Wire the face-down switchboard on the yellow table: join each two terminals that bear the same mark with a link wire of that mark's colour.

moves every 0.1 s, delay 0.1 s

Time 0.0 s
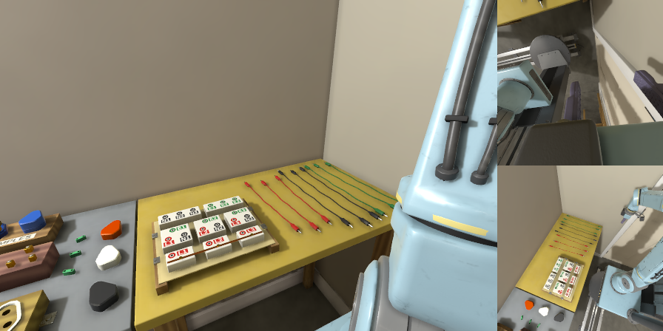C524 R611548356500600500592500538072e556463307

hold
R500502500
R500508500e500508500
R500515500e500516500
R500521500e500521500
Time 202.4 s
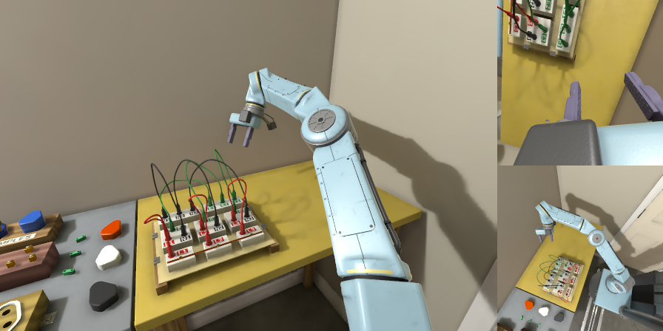C524 R495561424468588465426500567059e542537369

hold
hold
hold
hold
hold
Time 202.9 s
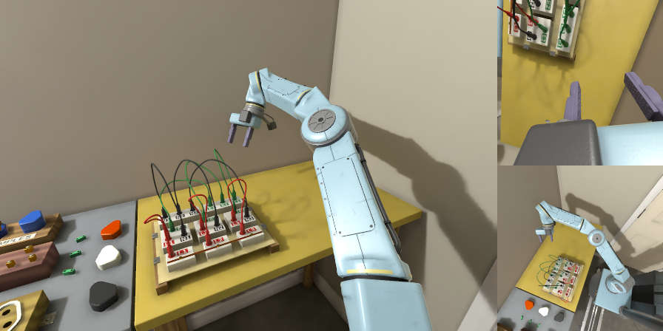C524 R495561424468588465426500567059e542537369

done
